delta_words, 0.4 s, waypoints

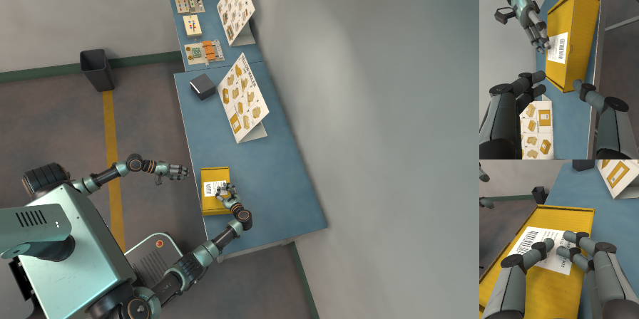R 19 1272 424, -42 46 78, 90 9 43, 8, tips 0 -16 146, 12 14 147, -12 3 142. L -170 1228 467, 88 47 -6, -48 88 -8, 40, tips 0 29 145, 12 -28 146, -12 -28 146. Base. Camera 2167, 7 91 42, 100 -8 0

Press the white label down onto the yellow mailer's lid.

R right 1 down 1 near 3 tipaway 0 open 16t500497500i500504500m500528507 L right 1 down 1 tipaway 0 open 1t500500500i500500500m500500500 B500500500
